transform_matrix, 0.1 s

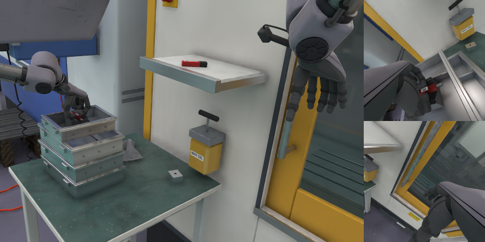R 446 -292 456, 0 0 -100, 100 0 0, 96, tips 15 -12 123, 26 105 124, 5 106 125, -16 106 122, -40 102 103. L 299 430 233, -1 6 -100, -98 -22 -1, 4, tips 15 -31 109, 22 -57 110, 5 -44 67, -12 -41 59, -27 -39 54. Base. Camera -179 -545 661, 67 64 -37, 71 -70 8
right matrix: 0.000 1.000 0.000 0.446 1.000 0.000 0.000 -0.292 0.000 0.000 -1.000 0.456; gripper: 0.096; thumb: 0.015 -0.012 0.123; index: 0.026 0.105 0.124; middle: 0.005 0.106 0.125; ring: -0.016 0.106 0.122; little: -0.040 0.102 0.103
left matrix: 0.217 -0.976 -0.007 0.299 -0.975 -0.217 0.057 0.430 -0.057 -0.006 -0.998 0.233; gripper: 0.004; thumb: 0.015 -0.031 0.109; index: 0.022 -0.057 0.110; middle: 0.005 -0.044 0.067; ring: -0.012 -0.041 0.059; little: -0.027 -0.039 0.054
base: 0.000 0.000 0.000

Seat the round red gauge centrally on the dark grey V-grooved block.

right matrix: 0.000 1.000 -0.001 0.446 1.000 0.000 0.000 -0.292 0.000 -0.001 -1.000 0.456
left matrix: 0.218 -0.976 -0.008 0.299 -0.974 -0.218 0.057 0.430 -0.057 -0.004 -0.998 0.232; gripper: 0.000; thumb: 0.015 -0.033 0.108; index: 0.022 -0.055 0.109; middle: 0.005 -0.044 0.068; ring: -0.011 -0.041 0.059
